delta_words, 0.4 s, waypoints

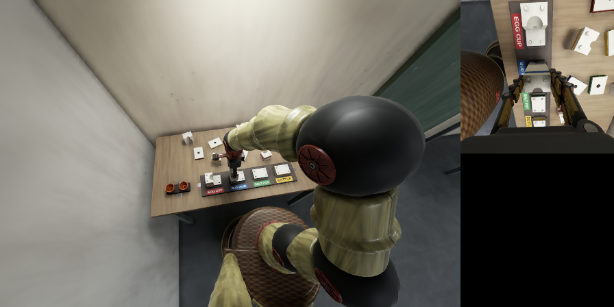R 17 751 324, 0 100 0, -17 0 99, 57. Camera 1722, 0 87 49, 100 0 0

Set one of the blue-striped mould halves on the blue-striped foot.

R down 5 near 1 close 8
